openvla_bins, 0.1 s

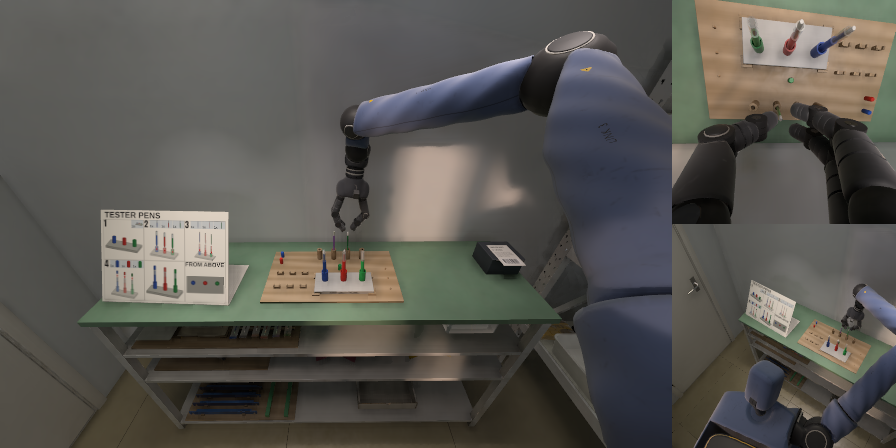R 43 2 869, -9 89 44, -100 -8 -5, 15, tips 0 -20 176, 15 18 178, -15 18 178. Head -13 32. Camera 1500, 0 -85 -53

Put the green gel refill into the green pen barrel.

129 127 132 128 128 128 25 128 128 128 128 128 128 128 128 128 128 128
